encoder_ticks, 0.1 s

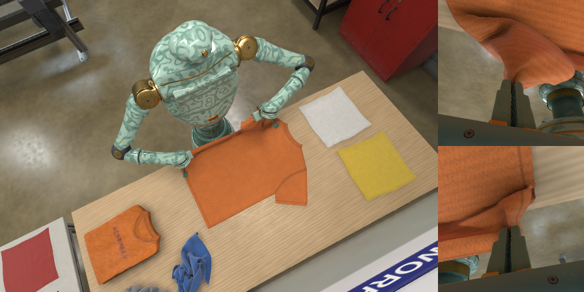R joints 25 53 -59 122 104 -119 101, 212 -242 874, -39 0 -92, -1 -100 1, 3. L joints 50 58 -72 132 124 -121 112, 226 232 968, -40 1 -92, -1 -100 0, 4. Torso joints 418. Base. Camera 751 -148 2189, -36 8 -93, 45 89 -9
2330,2655,1378,3440,3237,691,3202,3,2618,2709,1231,3544,3464,666,3327,4,418,0,0,2048

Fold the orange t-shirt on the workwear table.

2361,2634,1369,3388,3283,668,3192,1,2621,2679,1244,3479,3496,634,3310,0,418,0,0,2048
